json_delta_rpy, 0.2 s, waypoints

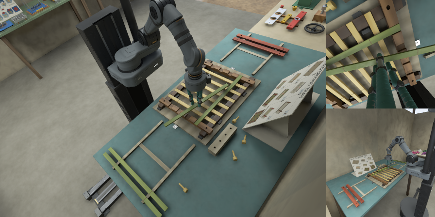R 471 85 65, -1 0 -100, 30 -95 0, 30. Base. Camera 897 -393 869, -53 33 -78, 70 69 -18

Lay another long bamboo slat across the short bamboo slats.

{"arm": {"position": {"x": -1.1, "y": 52.4, "z": 0.0}, "rotation": {"roll": 0.4, "pitch": 0.4, "yaw": 7.5}, "grip": 0.16}}
